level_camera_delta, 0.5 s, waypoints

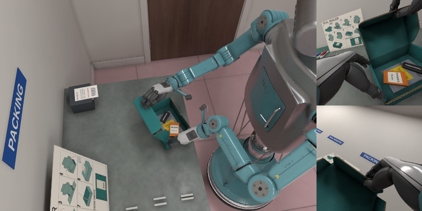R -70 1007 660, -66 51 -55, -45 -86 -25, 0, tips 16 39 123, 21 51 125, 4 52 125. L 77 1136 574, -20 91 36, 86 -1 51, 92, tips 16 8 124, 22 -100 126, 4 -98 126. Base. Camera 1211, -2 84 55, 100 2 0

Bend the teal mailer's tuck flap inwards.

R499492502511500478500t500498500i500501500m500501500 L501512501499500499485t498494501i499503501m500500500
